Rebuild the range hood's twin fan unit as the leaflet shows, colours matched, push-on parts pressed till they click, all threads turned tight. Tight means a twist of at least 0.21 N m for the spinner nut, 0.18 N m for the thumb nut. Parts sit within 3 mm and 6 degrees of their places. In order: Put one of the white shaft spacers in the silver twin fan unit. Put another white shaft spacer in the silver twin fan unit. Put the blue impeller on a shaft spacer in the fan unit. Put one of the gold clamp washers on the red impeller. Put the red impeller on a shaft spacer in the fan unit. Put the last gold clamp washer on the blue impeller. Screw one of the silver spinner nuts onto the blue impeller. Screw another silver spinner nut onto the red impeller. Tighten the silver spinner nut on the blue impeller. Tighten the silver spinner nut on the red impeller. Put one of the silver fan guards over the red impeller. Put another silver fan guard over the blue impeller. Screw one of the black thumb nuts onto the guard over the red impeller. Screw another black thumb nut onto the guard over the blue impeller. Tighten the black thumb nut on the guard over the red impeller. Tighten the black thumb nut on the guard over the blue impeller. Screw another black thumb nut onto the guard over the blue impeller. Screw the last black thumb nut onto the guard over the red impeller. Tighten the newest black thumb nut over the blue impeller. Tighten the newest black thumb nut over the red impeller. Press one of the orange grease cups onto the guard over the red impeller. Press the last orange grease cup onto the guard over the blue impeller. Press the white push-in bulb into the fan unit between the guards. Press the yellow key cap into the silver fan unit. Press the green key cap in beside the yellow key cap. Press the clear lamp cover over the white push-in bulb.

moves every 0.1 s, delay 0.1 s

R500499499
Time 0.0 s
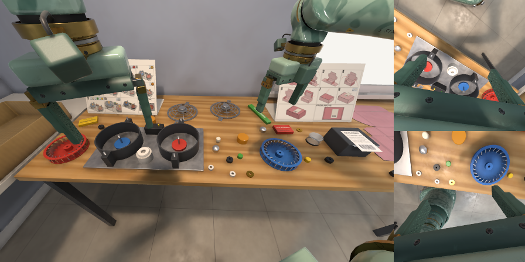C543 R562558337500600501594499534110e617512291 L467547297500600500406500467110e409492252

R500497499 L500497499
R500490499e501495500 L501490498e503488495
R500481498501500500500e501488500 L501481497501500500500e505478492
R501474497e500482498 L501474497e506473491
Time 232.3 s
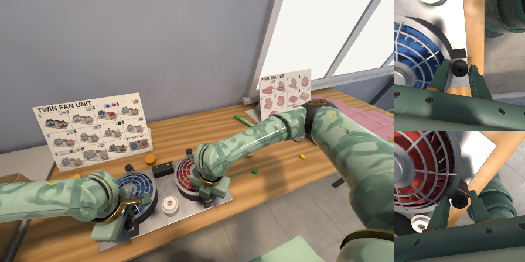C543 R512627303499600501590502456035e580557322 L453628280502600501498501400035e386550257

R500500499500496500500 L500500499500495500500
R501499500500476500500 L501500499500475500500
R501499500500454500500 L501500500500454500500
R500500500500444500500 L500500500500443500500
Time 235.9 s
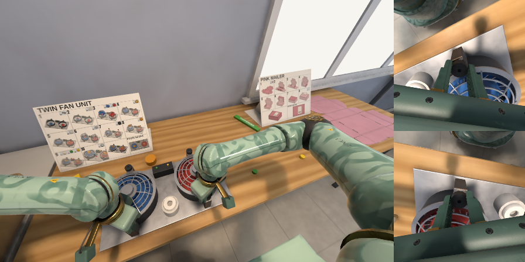C542 R513627303500600502419501441025e582567319 L453628280502600501410501543027e389541261

R500500500500558501500 L500499500500559501500
R500500500500558501500 L500499500500559500500
R500500500500558501500 L500499500500559500500
R500500500500558501500 L500499500501559500500
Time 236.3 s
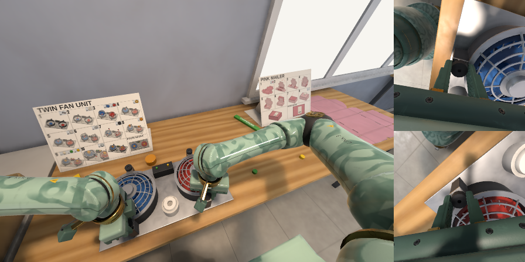C543 R513627303500600502403500523025e582565320 L453628280502600500475500597027e388543260

R500500500500557501500 L500499500501558500500
R500500500500554501500 L500499500501555500500
R500500500500551501500 L500499500501552500500
R500500500500544501500e501500500 L500499500501546500500
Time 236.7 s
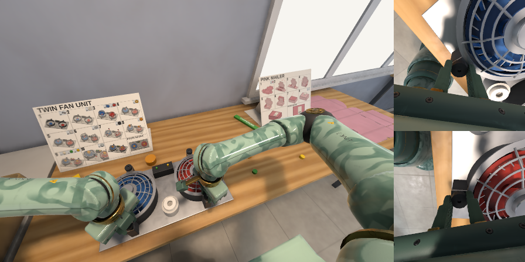C543 R513627303500600501460499591025e581562321 L453628280502600500563499577027e388545260

R500500500500539501500 L500499500501540500500
R500500500500537500500 L500499500501537500500
R500500500500536500500 L500499500501537500500
R500500500500536500500 L500499500500538500500
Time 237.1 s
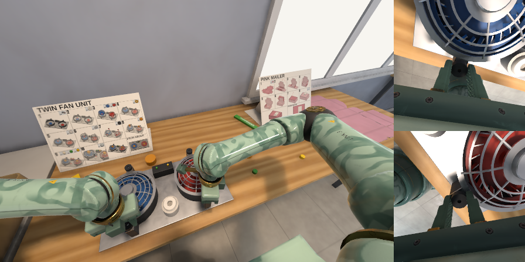C543 R512627303500600501516499599025e581561321 L453628280502600501596498529027e387546259

R500500500500537500500 L500499500500537500500
R500500500500537500500 L500500500500536500500
R500500500500537500500 L500500499500537500500
R500500500500538500500 L500500499500537500500
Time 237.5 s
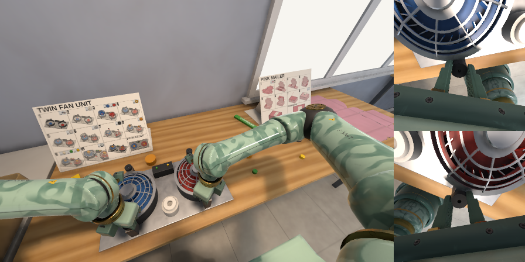C543 R512627303500600501563499578025e581559321 L453628280502600501597499476025e387547259

R500500500500536500500 L500500499500535500500
R500500500500524500500 L500500500500523500500
hold
hold
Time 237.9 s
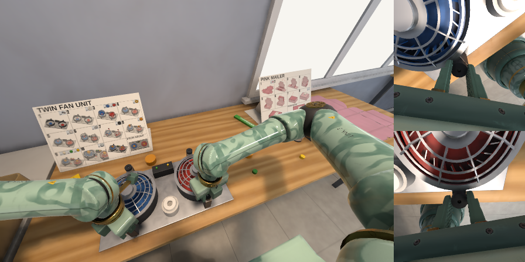C543 R512627303500600501588500547026e580558322 L453628280502600500581499441025e387548258

hold
R500500500500510500500
R500500500500518500500e502502499
R500500500500521500500 L500500500500502500500
